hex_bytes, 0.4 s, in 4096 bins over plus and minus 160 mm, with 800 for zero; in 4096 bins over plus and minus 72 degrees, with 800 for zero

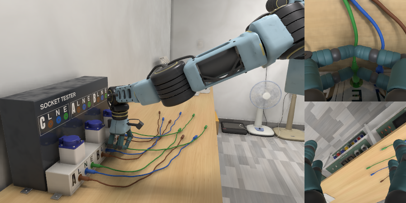R 529 57 1010, 0 100 0, -81 0 -59, 112, tips 19 -66 131, 19 66 131, -19 66 131, -19 -66 131. L -118 402 774, 0 100 0, -29 0 -96, 0, tips 19 5 108, 19 -6 109, -19 -10 108, -19 10 107. Base. Camera 416, 0 26 97, 100 0 0

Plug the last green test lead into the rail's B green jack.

8077F78008008008000008008008008008008008008008008008008007C88037FA800800800FF28008008008008008008008008008008008007FD7FE800
